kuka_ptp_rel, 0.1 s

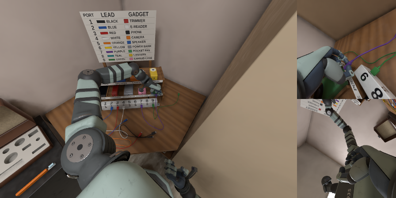R joints -6 29 129 111 22 -64 29, 230 8 1011, 13 1 99, -20 98 1, 14, tips 15 21 91, 14 58 92, 6 36 62, -9 34 55. L joints 98 65 72 83 43 -26 -110, 534 332 911, 0 -9 -100, -66 75 -7, 0, tips 14 -30 90, 17 -46 92, 5 -38 53, -9 -36 47. Torso joints 735. Base. Head 40 49. Camera 112 52 1464, 50 42 -76, 64 -77 0

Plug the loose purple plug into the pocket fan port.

R: GRIP(14.0)
L: PTP_REL {A1 -0.01, A2 -0.11, A3 -0.04, A4 -0.25, A5 -0.01, A6 -0.12, A7 -0.07}
